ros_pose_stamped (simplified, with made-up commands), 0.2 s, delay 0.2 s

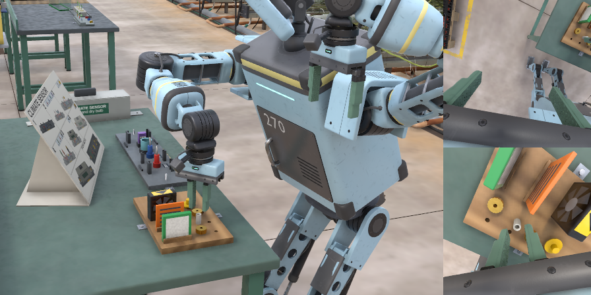R 409 62 69, 0 0 -100, 58 -82 0, 26. L 282 367 402, 0 0 -100, 0 -100 0, 110. Base. Camera 1077 1249 754, -49 -79 -36, -86 51 4
right_pose: {position: {x: 0.4092, y: 0.0620, z: 0.0692}, orientation: {x: -0.953, y: -0.304, z: 0.001, w: 0.002}}
right_gripper: {position: 0.0257}
left_pose: {position: {x: 0.2817, y: 0.3675, z: 0.4024}, orientation: {x: -1.000, y: 0.001, z: 0.001, w: 0.002}}
left_gripper: {position: 0.1100}
base: {forward: 0.0000, left: 0.0000, turn_left: 0.000}

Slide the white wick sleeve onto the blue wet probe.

right_pose: {position: {x: 0.4091, y: 0.0620, z: 0.0604}, orientation: {x: -0.953, y: -0.304, z: 0.000, w: 0.002}}
left_pose: {position: {x: 0.2816, y: 0.3675, z: 0.4023}, orientation: {x: -1.000, y: 0.001, z: 0.001, w: 0.002}}
base: {forward: 0.0000, left: -0.0001, turn_left: 0.000}
